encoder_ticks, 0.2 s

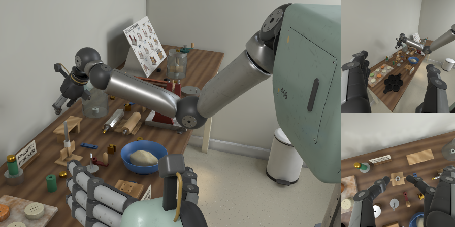R joints 31 14 10 79 34 -82 72, 683 -519 225, 42 -31 -85, -52 -85 5, 36, tips 0 -28 145, 23 99 132, 0 26 146, -23 102 129. L joints -2 54 30 125 -65 38 147, 439 224 504, 29 -95 -13, -95 -27 -11, 126, tips 0 76 145, 23 -74 147, 0 -74 147, -23 -74 147. Torso joints 928. Base. Camera 438 580 792, -10 -88 -47, -100 8 6
2406,2212,2159,2952,2435,1116,2862,36,0,-28,145,23,99,132,0,26,146,-23,102,129,2026,2658,2394,3475,1312,2478,3726,126,0,76,145,23,-74,147,0,-74,147,-23,-74,147,928,0,0,2048

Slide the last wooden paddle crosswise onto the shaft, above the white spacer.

2406,2211,2162,2952,2433,1117,2860,36,0,-29,145,23,102,129,0,27,146,-23,102,129,2026,2657,2395,3478,1313,2477,3728,126,0,76,145,23,-74,147,0,-74,147,-23,-74,147,928,-1,-4,2048
